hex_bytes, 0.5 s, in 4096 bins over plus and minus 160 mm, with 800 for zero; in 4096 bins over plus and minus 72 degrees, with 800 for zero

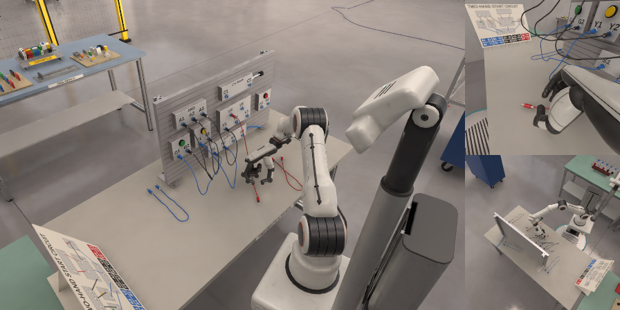R 121 1045 1089, 0 83 -56, -100 0 -1, 10, tips 24 44 155, 25 89 157, 9 61 105, -14 57 94, -30 56 84. Base. Camera 1093, 0 63 78, 100 -1 0

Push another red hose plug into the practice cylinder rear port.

81C80788680E7F07D1ECA800800800800800800800800800800800800800800800800800800
